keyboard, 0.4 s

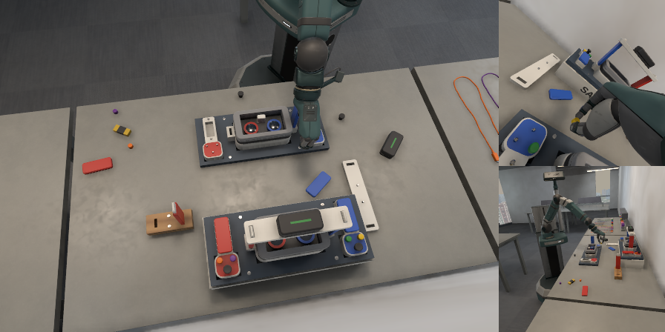R 171 736 383, -2 100 -4, 3 -4 -100, 3, tips 15 32 124, 16 57 126, 7 45 63. Base. Camera 826, 3 92 39, 100 -3 0

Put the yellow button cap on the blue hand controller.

> d47 f21 w53 q5 x3
